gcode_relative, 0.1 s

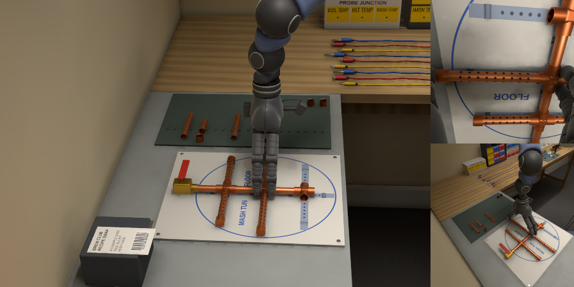R 702 -19 30, -3 5 -100, -47 88 6, 152, tips 0 -101 171, 15 92 176, -15 92 176. Base. Camera -17 1129 913, 51 -68 -52, -82 -58 -5

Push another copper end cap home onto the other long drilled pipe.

G91 G1 X-1.0 Y1.3 Z0.1 A0.0 B0.0 C0.0 S138.5
M100 (thumb) 0.0 12.0 3.5
M100 (index) 0.0 -7.2 2.3
M100 (middle) 0.0 -7.2 2.2
